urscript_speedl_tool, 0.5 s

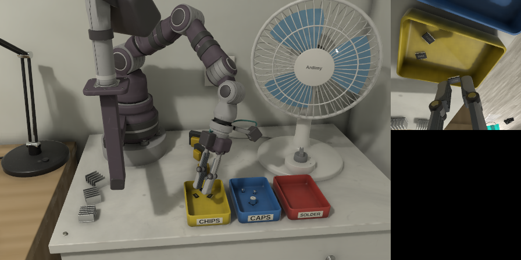R 14 417 603, -28 93 -23, 65 1 -76, 13. Camera 1263, 0 44 90, 100 0 0

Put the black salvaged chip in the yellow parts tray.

speedl(in_tool([0.023, 0.004, 0.061, 0.03, 0.00, 0.06]), a=5)
rq_move(226)
